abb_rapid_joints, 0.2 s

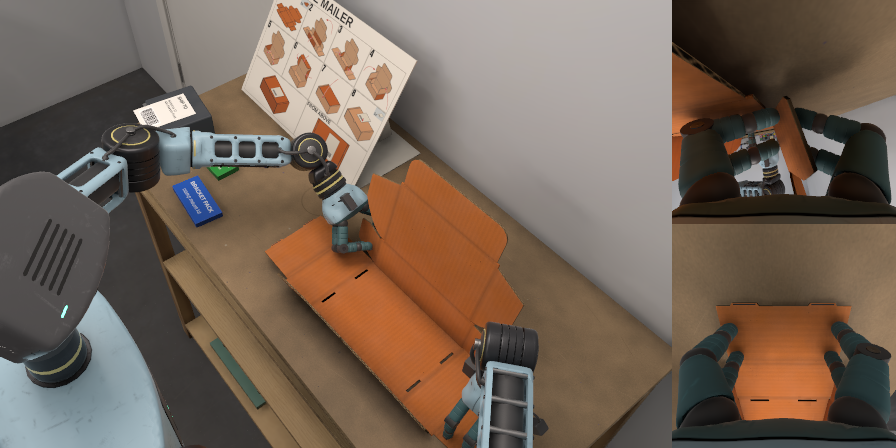R joints 80 49 -89 89 -97 84 37, 522 -254 16, 1 -1 -100, -100 -5 -1, 98, tips 18 -57 132, 19 57 132, -19 56 131, -19 -57 132. L joints 71 38 -83 67 -53 54 3, 597 98 30, 13 -76 -63, 98 0 20, 7, tips 19 12 109, 19 -11 109, -19 -12 109, -19 10 109. Torso joints 676. Base. Camera 83 -454 1018, 39 50 -77, 79 -61 0
T_ROB_R: MoveAbsJ [80.5,49.3,-88.5,88.9,-96.6,84.0,36.9], vmax, fine, tool0;
T_ROB_R: g_MoveTo 97.9;
T_ROB_R: Set_thumb [17.9,-56.6,131.5];
T_ROB_R: Set_index [18.6,57.5,131.6];
T_ROB_R: Set_middle [-18.6,56.0,131.1];
T_ROB_R: Set_ring [-18.6,-56.9,132.2];
T_ROB_L: MoveAbsJ [71.2,38.5,-83.4,66.9,-53.1,54.0,2.8], vmax, fine, tool0;
T_ROB_L: g_MoveTo 7.4;
T_ROB_L: Set_thumb [18.5,12.2,108.9];
T_ROB_L: Set_index [18.6,-11.4,108.5];
T_ROB_L: Set_middle [-18.6,-12.1,108.9];
T_ROB_L: Set_ring [-18.6,10.5,108.5];
Set_torso [676.2];
Set_base [0.0,0.0,0.0];

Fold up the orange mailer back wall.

T_ROB_R: MoveAbsJ [80.3,49.1,-88.7,88.6,-96.7,83.9,36.9], vmax, fine, tool0;
T_ROB_R: g_MoveTo 95.9;
T_ROB_R: Set_thumb [17.8,-56.6,131.8];
T_ROB_R: Set_index [18.6,55.6,132.2];
T_ROB_R: Set_middle [-18.6,54.2,131.6];
T_ROB_R: Set_ring [-18.6,-55.4,132.8];
T_ROB_L: MoveAbsJ [71.2,38.5,-83.4,67.1,-53.2,53.8,2.7], vmax, fine, tool0;
T_ROB_L: g_MoveTo 6.9;
T_ROB_L: Set_thumb [18.5,12.4,109.0];
T_ROB_L: Set_index [18.6,-11.1,109.0];
T_ROB_L: Set_middle [-18.6,-12.4,109.1];
T_ROB_L: Set_ring [-18.6,9.8,108.8];
Set_base [0.1,0.0,0.0];
